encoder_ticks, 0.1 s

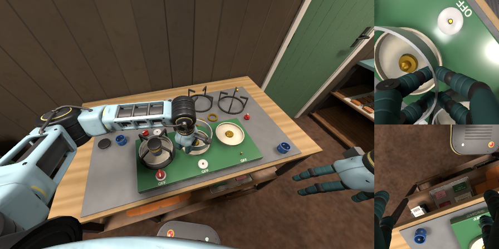R joints 94 107 -84 144 -83 97 127, 274 -349 219, -1 0 -100, 0 100 0, 112, tips 19 -66 131, 19 66 131, -19 66 131, -19 -66 131. L joints 72 29 -83 111 -112 90 -122, 420 37 123, 13 -5 -99, -92 38 -14, 0, tips 19 4 130, 19 -8 130, -19 -7 130, -19 5 130. Torso joints 735. Base. Camera 129 7 610, 63 7 -77, 11 -99 0
3115,3271,1091,3686,1106,3148,3492,112,19,-66,131,19,66,131,-19,66,131,-19,-66,131,2867,2377,1105,3310,770,3070,659,0,19,4,130,19,-8,130,-19,-7,130,-19,5,130,735,0,0,2048

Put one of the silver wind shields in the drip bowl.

3115,3272,1091,3687,1106,3148,3491,112,19,-66,131,19,66,131,-19,66,131,-19,-66,131,2849,2378,1085,3309,740,3046,660,0,18,-22,114,19,31,98,-19,31,99,-19,-30,100,735,0,0,2048
